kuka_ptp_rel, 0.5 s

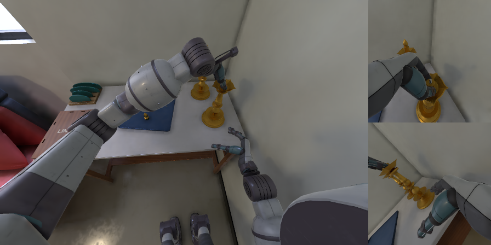R joints -22 8 8 140 4 -27 88, 437 -247 89, 74 57 -35, 58 -81 -8, 119, tips 21 -14 152, 30 130 154, 6 130 155. L joints 78 13 -61 111 37 -78 80, 631 -257 278, -9 -53 -84, -98 18 0, 12, tips 23 -34 154, 24 -76 155, 9 -56 79. Torso joints 495. Camera 176 -9 650, 56 -8 -82, -13 -99 0

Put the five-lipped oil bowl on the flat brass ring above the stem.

R: PTP_REL {A1 -0.10, A2 -0.07, A3 -0.04, A4 0.07, A5 -0.07, A6 0.06, A7 -0.04}
L: PTP_REL {A1 0.50, A2 0.39, A3 0.75, A4 0.68, A5 0.89, A6 -0.77, A7 -0.12}
L: GRIP(14.4)
L: SET_thumb({thumb_x -1.1, thumb_y 15.0, thumb_z 3.2})
L: SET_index({index_x -1.5, index_y -12.6, index_z 3.5})
